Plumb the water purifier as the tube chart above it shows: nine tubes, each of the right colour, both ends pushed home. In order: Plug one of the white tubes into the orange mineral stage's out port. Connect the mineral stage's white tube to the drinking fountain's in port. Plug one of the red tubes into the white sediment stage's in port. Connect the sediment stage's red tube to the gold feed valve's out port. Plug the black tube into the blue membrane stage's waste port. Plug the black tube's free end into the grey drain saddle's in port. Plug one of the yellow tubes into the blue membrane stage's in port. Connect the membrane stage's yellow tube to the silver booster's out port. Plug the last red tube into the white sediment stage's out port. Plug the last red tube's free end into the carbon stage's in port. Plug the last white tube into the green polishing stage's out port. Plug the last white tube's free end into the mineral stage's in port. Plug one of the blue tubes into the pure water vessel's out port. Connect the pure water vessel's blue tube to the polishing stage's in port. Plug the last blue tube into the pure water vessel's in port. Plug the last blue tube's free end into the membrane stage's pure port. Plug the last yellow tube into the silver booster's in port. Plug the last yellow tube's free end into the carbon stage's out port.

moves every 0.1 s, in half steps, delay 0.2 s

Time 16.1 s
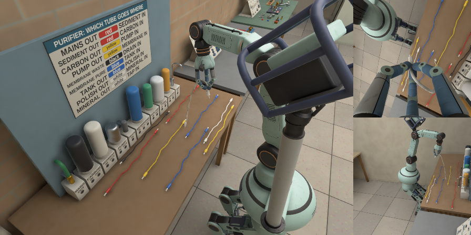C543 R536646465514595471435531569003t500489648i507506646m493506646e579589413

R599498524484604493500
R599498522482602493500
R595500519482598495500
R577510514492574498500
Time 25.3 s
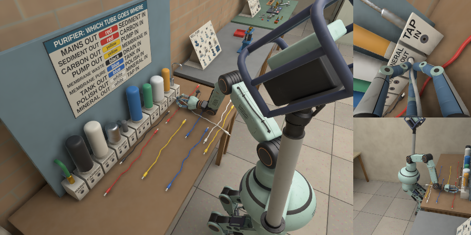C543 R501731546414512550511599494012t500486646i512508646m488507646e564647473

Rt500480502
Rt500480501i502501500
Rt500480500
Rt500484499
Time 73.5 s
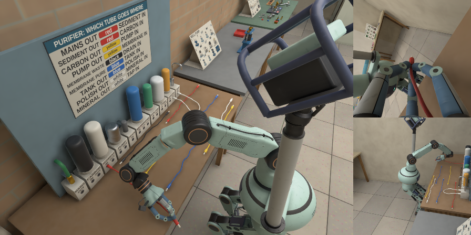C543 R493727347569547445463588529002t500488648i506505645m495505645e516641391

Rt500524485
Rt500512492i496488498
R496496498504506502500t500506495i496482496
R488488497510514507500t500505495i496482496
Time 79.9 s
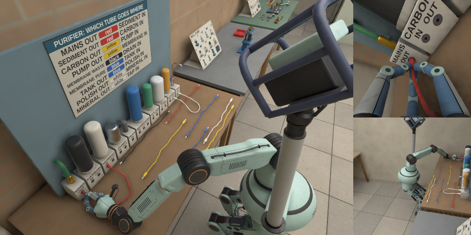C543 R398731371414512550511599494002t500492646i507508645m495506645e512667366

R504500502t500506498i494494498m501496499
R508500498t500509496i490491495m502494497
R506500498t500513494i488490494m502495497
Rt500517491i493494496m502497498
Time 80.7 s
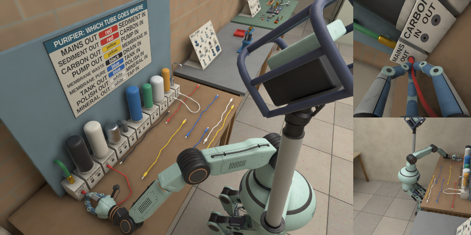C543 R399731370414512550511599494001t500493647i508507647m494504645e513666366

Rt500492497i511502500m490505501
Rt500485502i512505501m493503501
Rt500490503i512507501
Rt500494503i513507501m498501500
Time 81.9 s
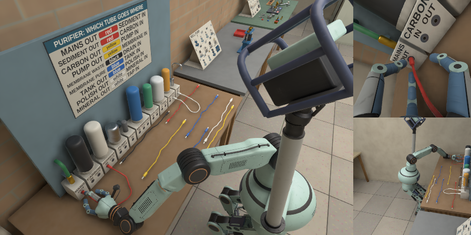C543 R400731370414512550511599494046t500479647i544526647m482510647e513666366

R512476493i501500500
R525454485
R537436478
R552422471
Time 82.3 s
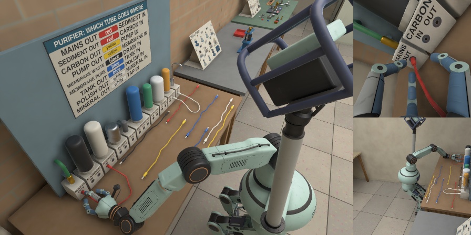C543 R401729369414512550511599494047t500479647i545526647m482510647e513663366

R560420467
R550436471
R535456480
R517478491
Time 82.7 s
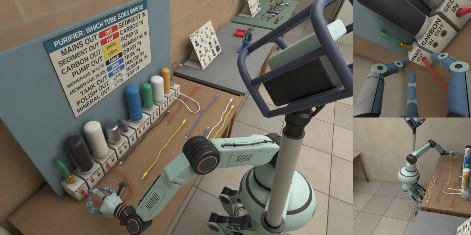C543 R413711363414512550511599494047t500479647i545526647m482510647e521641364

hold
hold
hold
B499497500
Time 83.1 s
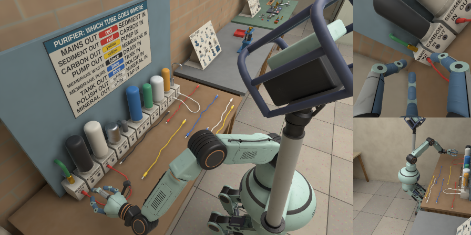C543 R416707361414512550511599494047t500479647i545526647m482510647e522639363

B497491500
B494483500
B492477500
B491475500
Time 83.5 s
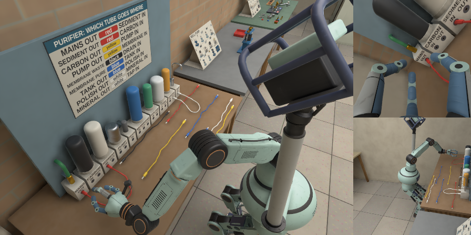C543 R418708362414512550511599494047t500479647i545526647m482510647e523639364

B492479500
B495486500
hold
hold
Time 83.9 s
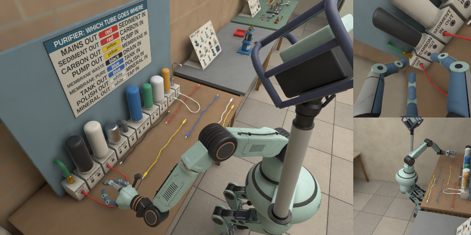C543 R427707370414512550510599494047t500479647i545526647m482510647e533639372

hold
hold
hold
hold
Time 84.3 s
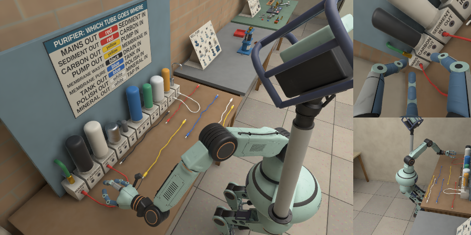C543 R426708369414512550511599494047t500479647i545526647m482510647e532639372

hold
R504500504506494492500
R507500512515488483500
R513500523526478469500
R518500529534470458500
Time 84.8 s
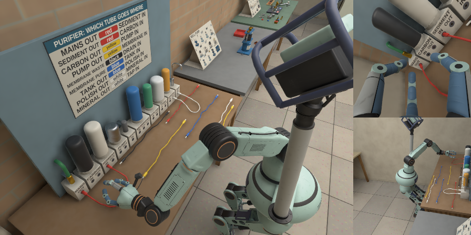C543 R426708370414513549513599496047t500479647i545526647m482510647e533638372

R520500533539464456500
R520500533541462456500
R520500533544460458500
R520500535544458462500
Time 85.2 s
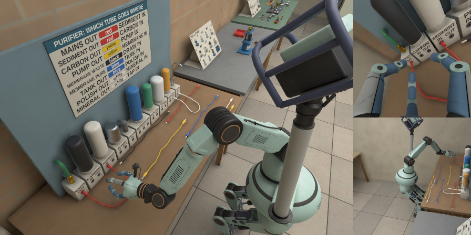C543 R430708375410527535537590525047t500479647i545526647m482510647e537626381

R520502535544456464500
R520502535548454467500
R520502533548452469500
R518502533548450471500
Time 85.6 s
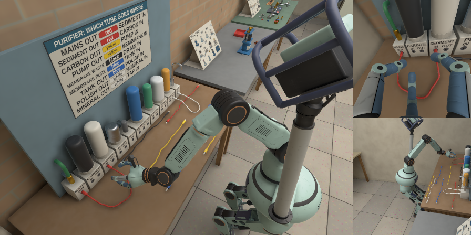C543 R434709382412544519545562564047t500479647i545526647m482510647e543616392

R518500533546448475500
R518500533543448476500
R520502535539452478500
R518502535535454478500
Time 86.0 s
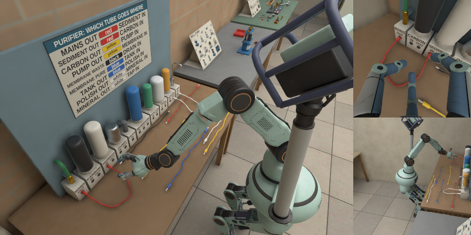C543 R439709389418558506524525594047t500479647i545526647m482510647e548610400

R518502533529458480500
R518502533523460479500
R518502533521462479500
R518502533521462481500
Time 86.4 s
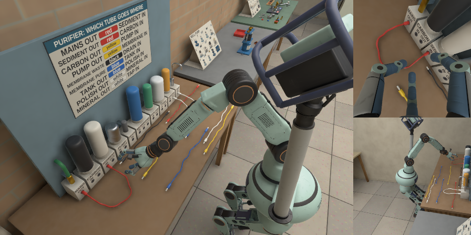C543 R444710396430571495488495599047t500479647i545526647m482510647e552607408

R516502533523458481500
R516504531527452481500
R516504531531444482500
R516502531533436482500
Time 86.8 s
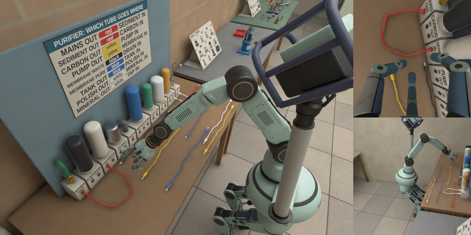C543 R447711402442580489461484591047t500479647i545526647m482510647e553606411

R516502531533432484500
R516504531533430484500
R516504531531430484500
R516504531529430482500
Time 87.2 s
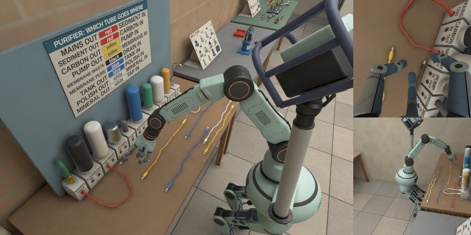C543 R452712409459590486422473557047t500479647i545526647m482510647e551608414

R516504531525430479500
R514504529523432479500
R514504529521434477500
R514508529519440477500
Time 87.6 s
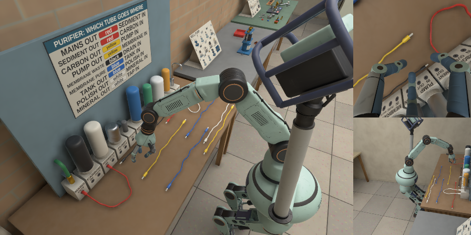C543 R456713416478597489402478503047t500479647i545526647m482510647e547612415

R510520535513452479500
R502534538509466484500
R494548544504482492500
R487556545502492496500
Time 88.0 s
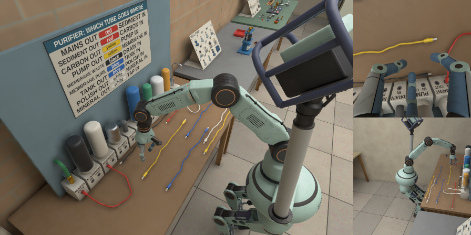C543 R460715423498600497409496458047t500479647i545526647m482510647e541619416

R488546535
R493532522
R497516512
hold
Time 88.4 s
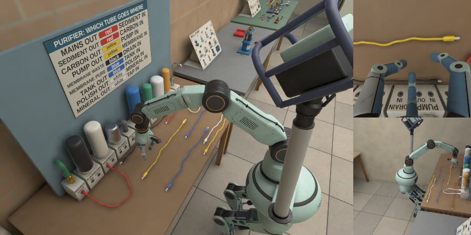C543 R458726432502600499413501450047t500479647i545526647m482510647e535628420

hold
hold
hold
Rt500488500i510506500m490506500
Rt500480502i509506501m488507502
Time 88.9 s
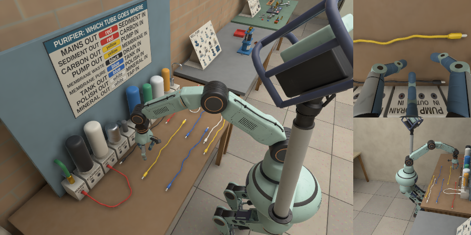C543 R457728434502600499413501450047t500479647i545526647m482510647e535629420

Rt500473503i518511497m482511504
Rt500473501i517510496m482511503
Rt500473498i515508496m481511501
Rt500473495i510506497m481511499
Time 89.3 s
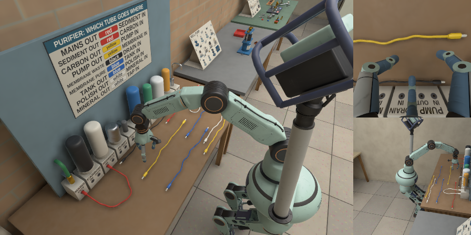C543 R457728434502600499413501450086t500454650i559534646m467519650e535629420

Rt500479496i507504498m482510498
Rt500486497i506504498m486508498
Rt500491498i506503499m490506499
Rt500492498i505503499m492504499
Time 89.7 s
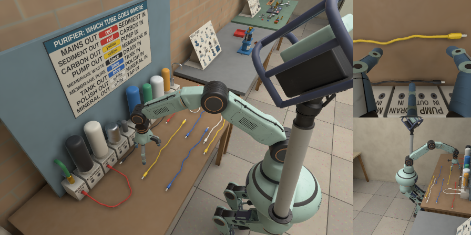C543 R457728434502600499413501450137t500421645i574543642m443533649e535629420

Rt500492498i505503499m493504499
Rt500493497i506503497m493504498
R498500500t500491496i506504497m494504499
R492506496t500490495i505503497
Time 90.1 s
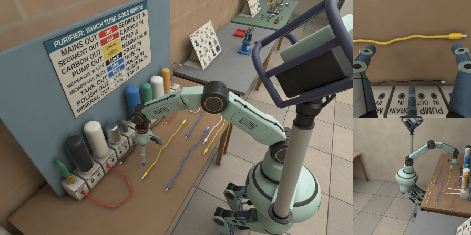C543 R457728434502600499413501450142t500412643i580546641m434538648e535629420

R482512491
R475516489
R469520488
R471522488
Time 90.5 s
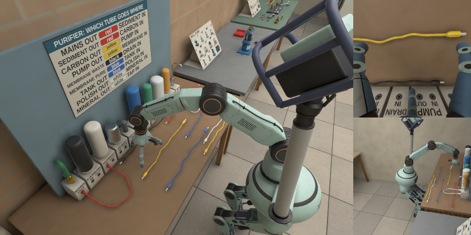C543 R454730432502600499413501450142t500401637i585549638m429541647e532633420

R475522489
R484522493500500502500
R496522498
R502516500
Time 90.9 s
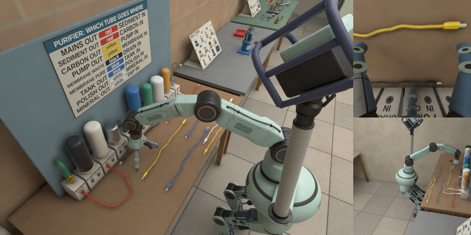C543 R449735430502600499413501450142t500401637i586550638m429541647e528640419

R506510496
R517506491
R525500485
R533500482
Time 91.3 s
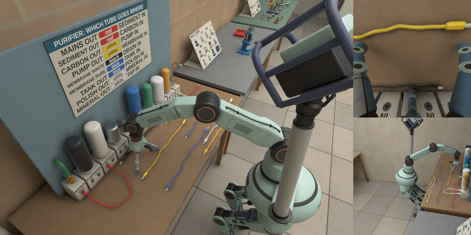C543 R450737429502600499413501450142t500401637i586550638m429541647e528640419

R535500480
R535498480
R533494480
R523476487
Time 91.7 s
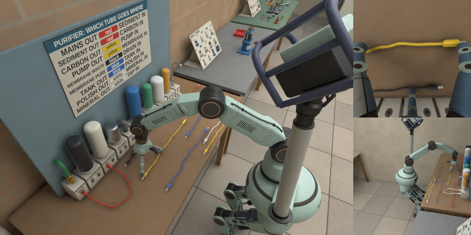C543 R457737425501600499413500450142t500401637i586550637m429541647e531633417

R508460494
R502456498
R498462500
R498478502
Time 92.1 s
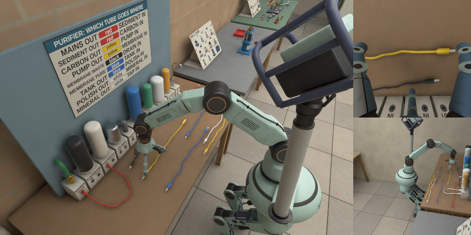C543 R461731423501600499413500450142t500401637i586550637m429541647e535626416

hold
hold
R500500500
Rt500499499i494497504m500500498
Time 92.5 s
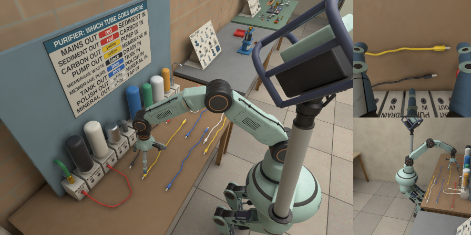C543 R461727423501600499413501450142t500401637i586550637m429541647e537624416

Rt500512507i486492508m507496502
Rt500509506i483490510m519489506
Rt500519510i484490507m519489505
Rt500527511i488493505m519489504
Rt500527510i491495502m519489502
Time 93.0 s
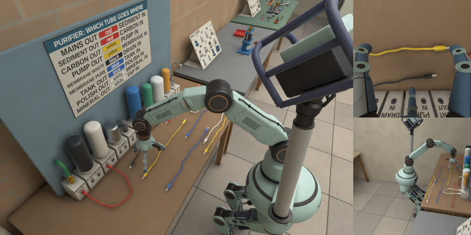C543 R461727423501600499413501450142t500410643i572542646m440535650e537624416

Rt500528507i493496501m519489500
Rt500524503i494497500m519489499
Rt500518501i494497500m516490497
Rt500512499i494497499m512493496
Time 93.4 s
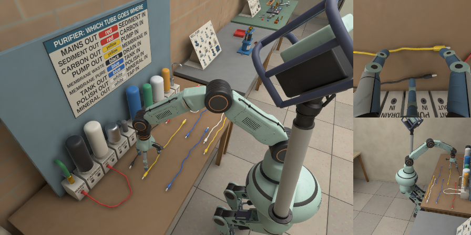C543 R461727423501600499413501450095t500445655i560534649m464521653e537624416

Rt500511498i494496499m509495496
Rt500511497i494496499m507496496
Rt500512496i494496499
R498498500500502500500t500511495i494497499
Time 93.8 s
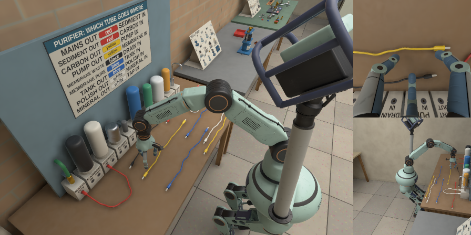C543 R461727423501600499413501450068t500461654i553531648m478513649e537624416

R486484503500512500500t500510495i496498499
R470472506500522502500
R449466511498534502500t500503498
R437472512496540502500
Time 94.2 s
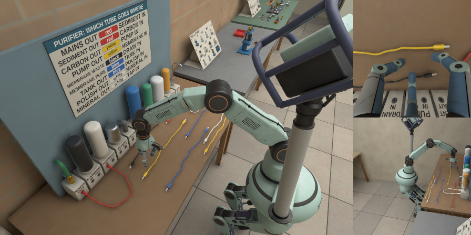C543 R458725424501600499410501456048t500477648i546527647m482511646e536625416

R439506513498530502500
R449540511500514502500
R463548508500506502500
R478536505
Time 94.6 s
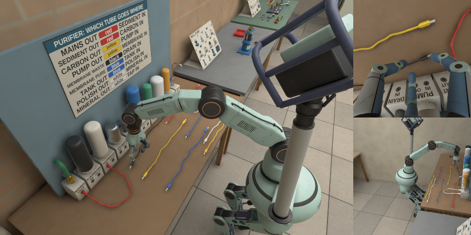C543 R447722426500600497403499476047t500479647i545526647m482511646e531634417

R490518501
hold
hold
hold
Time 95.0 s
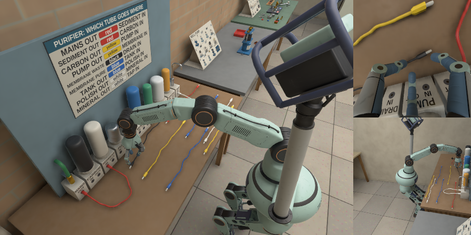C543 R442729427499600497402499479047t500479647i545526647m482511646e526644417

R500510500
R500520500
R500528500
R500532500
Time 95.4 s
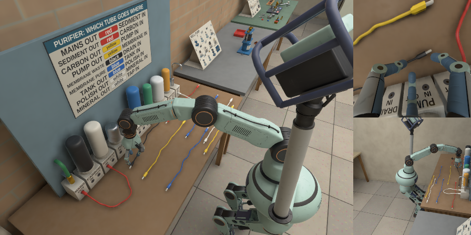C543 R442730427499600497402498479047t500479647i545526647m482511646e526644417

R500526500
R500518500
R500510500
R500506500500502500500i499499500
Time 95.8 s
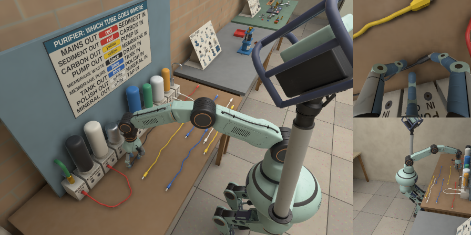C543 R442736427499600497402498479047t500479647i546527647m482511646e525647417

Ri498498500
Ri496497500
Rt500507500i498499501m506496500
Rt500514500i497498501m508495501
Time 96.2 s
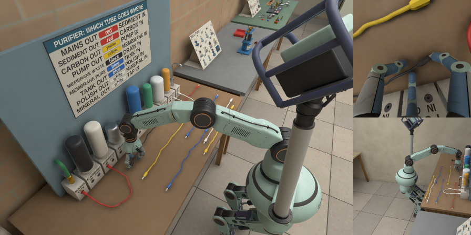C543 R442737427498600496402498480048t500479647i547527646m482511646e525647418

Rt500513499i496498501m508495500
Ri495497501m509495498
Ri494497501
hold
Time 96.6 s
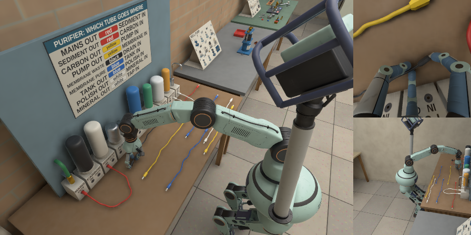C543 R442737427498600496402498480033t500492646i546527647m489506647e525647418

Ri493496500
Ri493495499
Ri492495499
hold
Ri493495499
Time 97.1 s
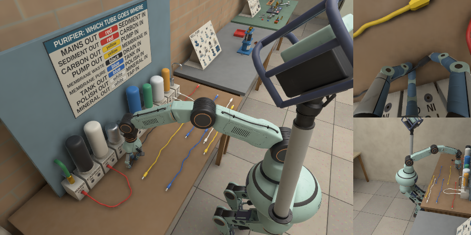C543 R442737427498600496402497480031t500492646i545526646m490505647e525647418

Ri494496499
Ri495497500
Ri497498501
R502502502496498502500i498499502
R502502502488496505500i499500502
